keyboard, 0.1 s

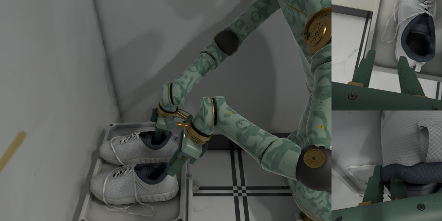R -122 828 980, -38 92 13, -6 12 -99, 11. L -57 719 712, -57 82 -5, 9 13 99, 36. Camera 1292, -6 59 80, 99 11 0

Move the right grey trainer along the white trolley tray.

R> d3 r5 w9 x11
